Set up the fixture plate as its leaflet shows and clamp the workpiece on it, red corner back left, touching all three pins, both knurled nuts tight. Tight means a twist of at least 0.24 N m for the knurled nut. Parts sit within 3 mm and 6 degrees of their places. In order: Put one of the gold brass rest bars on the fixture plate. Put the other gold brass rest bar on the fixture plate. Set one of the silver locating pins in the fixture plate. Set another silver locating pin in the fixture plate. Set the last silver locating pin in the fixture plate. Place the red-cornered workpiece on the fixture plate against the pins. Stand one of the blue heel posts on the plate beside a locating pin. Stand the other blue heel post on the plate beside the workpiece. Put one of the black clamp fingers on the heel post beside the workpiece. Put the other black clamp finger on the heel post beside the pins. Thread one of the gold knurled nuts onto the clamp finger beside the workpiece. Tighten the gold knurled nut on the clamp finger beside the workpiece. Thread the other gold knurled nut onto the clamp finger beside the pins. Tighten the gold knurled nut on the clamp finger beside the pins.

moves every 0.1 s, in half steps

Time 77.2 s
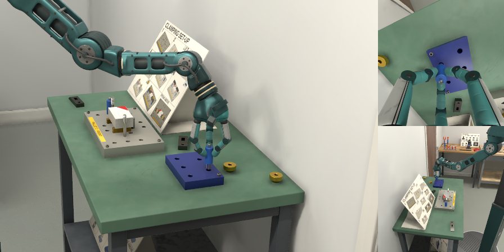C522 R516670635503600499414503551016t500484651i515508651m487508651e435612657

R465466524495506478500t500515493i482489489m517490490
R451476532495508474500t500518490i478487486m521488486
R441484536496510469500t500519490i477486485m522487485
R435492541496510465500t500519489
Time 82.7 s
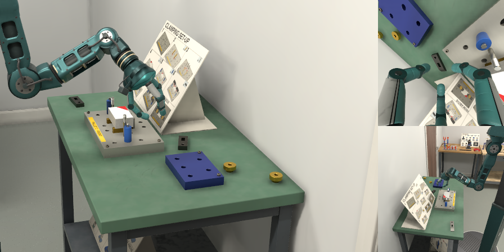C522 R480662682547588505448523582052t500466652i529517652m470517652e385640675

R582512528504506514500
R569520523501506528500
R554526518499506533500
R543532514497504534500
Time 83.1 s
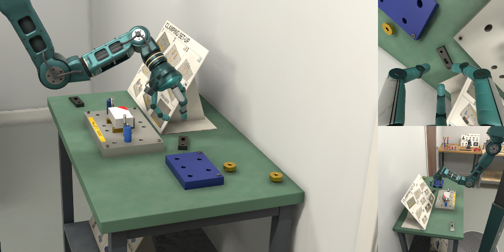C522 R494667687532595504449514585052t500466652i529517652m470517652e406634681

R533538512497504534500
R525546507495506535500
R517546504496504532500
R510542502498502525500
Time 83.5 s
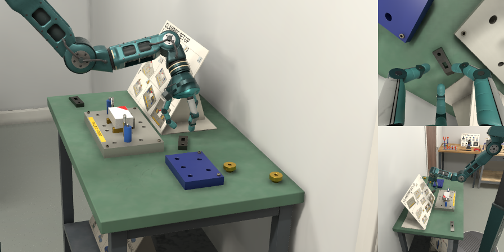C522 R500676689507600501449503586052t500466652i529517652m470517652e423623685

R503530501497502514500
R498514501
R498502501500500500500
hold
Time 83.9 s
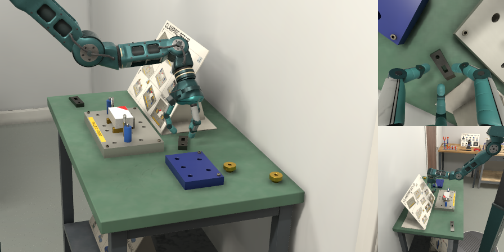C522 R500680689500600500450500587052t500466652i529517652m470517652e427619686

hold
R500520500
R502538499500502500500t500502500i498499500m502499500
R503542501t500504500i496498500m504498500
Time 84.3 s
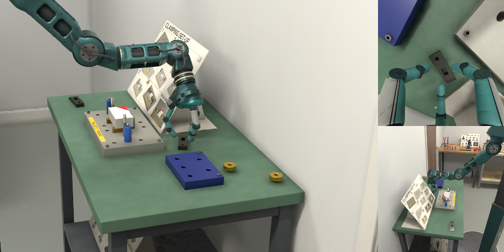C522 R500684689500600500451500587051t500466652i529517652m470517652e428619686

R503534501t500504500
R498522501t500504500i497498500m504498500
Rt500505499i493496498m507496498
Rt500511496i485491494m515492494
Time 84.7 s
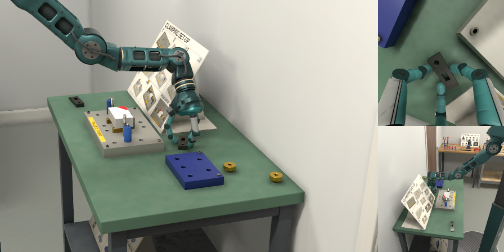C522 R500689689500600500451500587041t500471652i525515652m475514652e429618687

Rt500514495i481489492m518490492
Rt500520491i473485485m524486486
Rt500519491i470483483m524486485
R500498500t500516492i471483483m522488487
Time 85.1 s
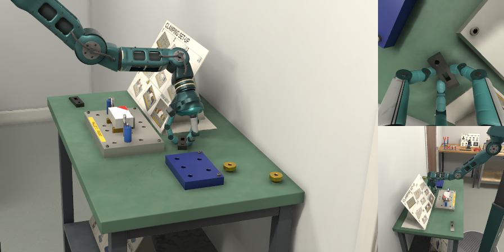C522 R500689689500600500451500587028t500481649i525514652m483510649e429618687

R500492500t500512495i472484485m519489489
R500476500501498491500t500509496i473484486m517490490
R497456499503496481500t500506497i474485487m515491491
R493444499504492474500t500505498i475486488m513493493
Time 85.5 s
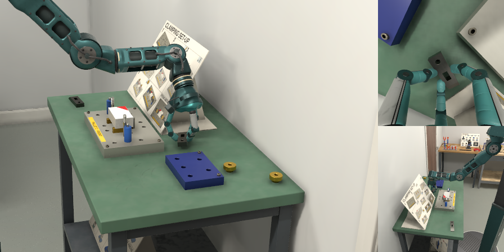C522 R500684689507600501450503586027t500483648i526515652m484509649e424622686

R488438498504490468500t500504498i477487489m512493493
R483438496503490466500t500503498i478487489m511494494
R479440496501490467500t500503498i479488490m510495494
R474444496501492467500t500503499m510495495
